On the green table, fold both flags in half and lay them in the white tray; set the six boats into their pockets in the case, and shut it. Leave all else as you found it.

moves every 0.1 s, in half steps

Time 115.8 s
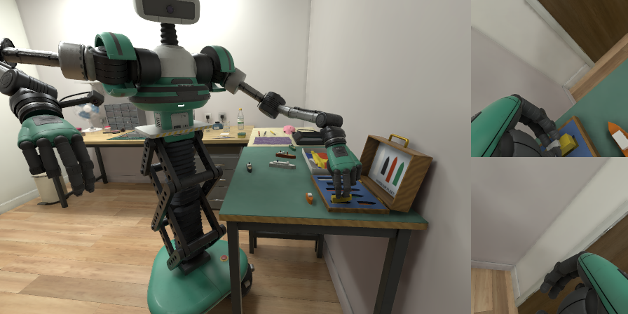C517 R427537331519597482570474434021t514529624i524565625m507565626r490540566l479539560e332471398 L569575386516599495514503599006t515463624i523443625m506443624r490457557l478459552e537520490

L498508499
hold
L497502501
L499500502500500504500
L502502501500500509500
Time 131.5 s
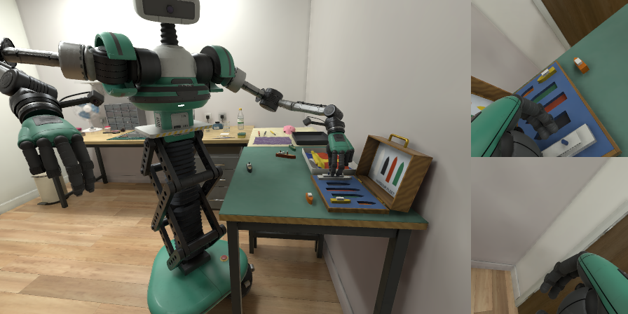C517 R427537331519597482570474434021t514529624i524565625m507565626r490540566l479539560e332471398 L583574428500600498512502599030t515475624i524431626m506431625r490459564l478460557e541515519

L500456500r500500502l500500502
L500468500r500501501
Lr500501501
Ll501501501
L500500500
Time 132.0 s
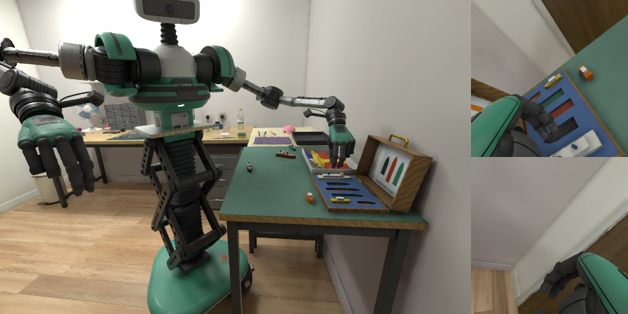C517 R427537331519597482570474434021t514529624i524565625m507565626r490540566l479539560e332471398 L583567427500600499512501599030t515475624i524431626m506431625r490460566l479461560e542513520

hold
L499498513500504500500t500506500i500495500m500494500
L497498536500512500500t500510500i500490500m500490500
L496496564500522500500e499478543
L495496587500530500500
L495496601500534500500
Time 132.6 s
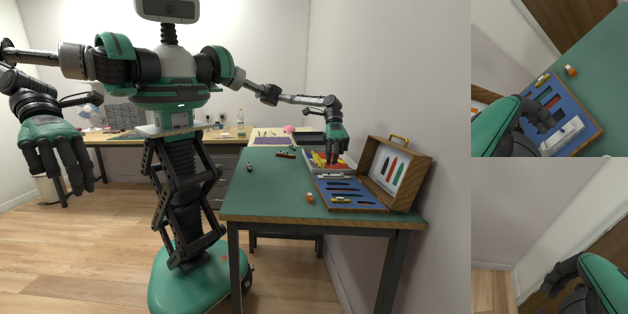C517 R427537331519597482570474434021t514529624i524565625m507565626r490540566l479539560e332471398 L582567439500600499526501597049t515485624i524421626m506421625r490460566l479461560e541509528

L493498606502536501500
L494496609502536501500
L494496609501538503500
L494496609501538503500
L494496609502538501500
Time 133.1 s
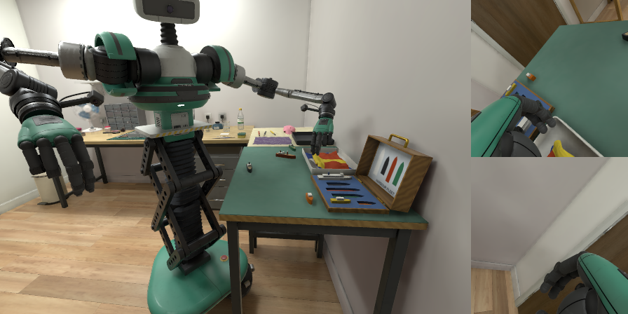C517 R427537331519597482570474434021t514529624i524565625m507565626r490540566l479539560e332471398 L581566466500600499555501583050t515485624i524421626m506421625r490460566l479461560e539501541

L493494611502538501500
L493494611502538501500
L493496611502536501500
L493496611502536501500
L493496611501538503500
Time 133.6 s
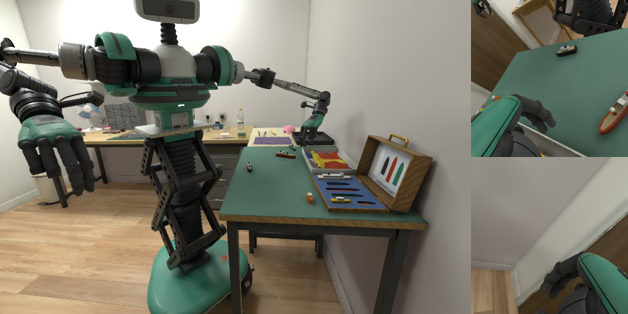C517 R427537331519597482570474434021t514529624i524565625m507565626r490540566l479539560e332471398 L579565494500600499579500561050t515485624i524421626m506421625r490460566l479461560e537487549

L494496609500538500500
L494496609502538501500
L494494609502538501500
L492496608502536501500
L493496611502536501500
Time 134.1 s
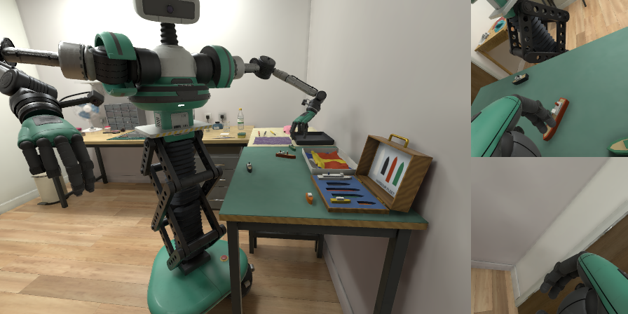C517 R427537331519597482570474434021t514529624i524565625m507565626r490540566l479539560e332471398 L578564522500600499595500531050t515485624i524421626m506421625r490460566l479461560e537474551

L494498604502536501500
L495500592500532500500
L495506572500526500500
L496512549502518501500
L499512528503510499500
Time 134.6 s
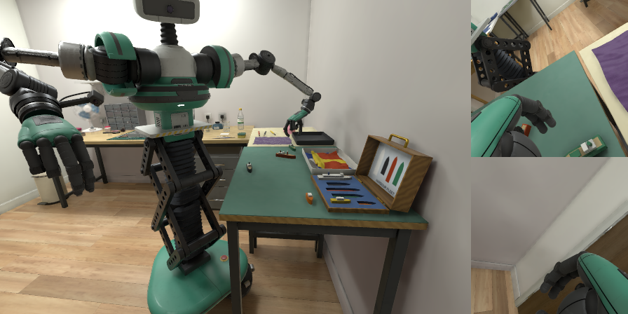C517 R427537331519597482570474434021t514529624i524565625m507565626r490540566l479539560e332471398 L577565543500600499600500507050t515485624i524421626m506421625r490460566l479461560e536470551

hold
hold
hold
L499514502t500493500i500505500m500505500
L499532502
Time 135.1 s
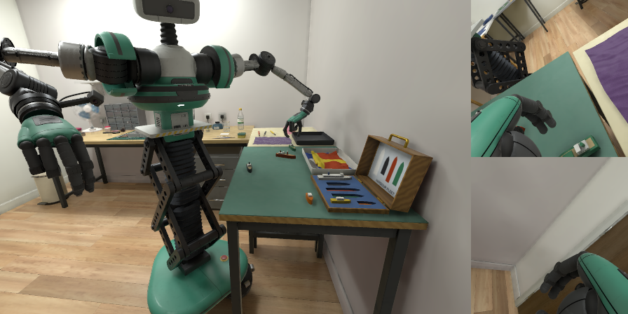C517 R427537331519597482570474434021t514529624i524565625m507565626r490540566l479539560e332471398 L577568545500600500600500505045t515482624i524423626m506423625r490460566l479461560e536470551

L498548504i500506500m500505500
L500554504t500496500i500506500m500505500
L501552503t500496500i500506500m500505500
L500544500500500500500i500506500m500505500
L500532500t500496500i500506500m500505500
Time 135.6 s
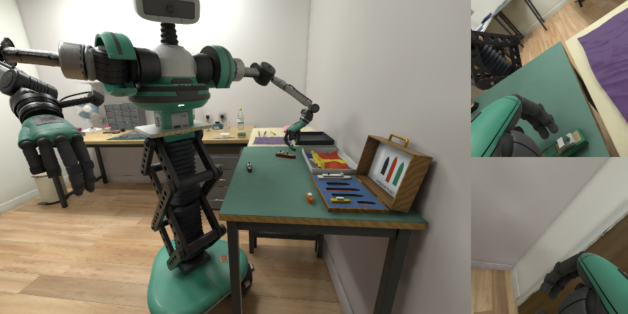C517 R427537331519597482570474434021t514529624i524565625m507565626r490540566l479539560e332471398 L577580545500600500600500505029t515476624i524432626m506431625r490460566l479461560e536483551

L500522500t500496500i500506500m500505500
L500510500t500496500i500506500m500505500
Lt500495500i500506500m500505500
Lt500495500i500506500m500505500
Lt499500500i500502500m500505500
